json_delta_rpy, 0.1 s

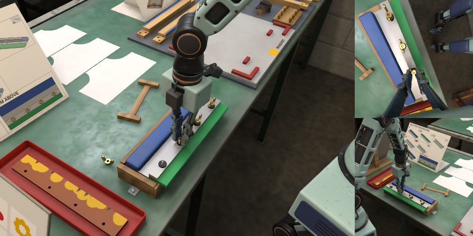R 402 177 913, -1 1 -100, -98 -17 0, 14. Base. Camera 12 571 1520, 51 -49 -70, -65 -75 5

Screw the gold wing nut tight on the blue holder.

{"arm": {"rotation": {"roll": -0.1, "pitch": 0.0, "yaw": -6.1}, "grip": 0.32}}
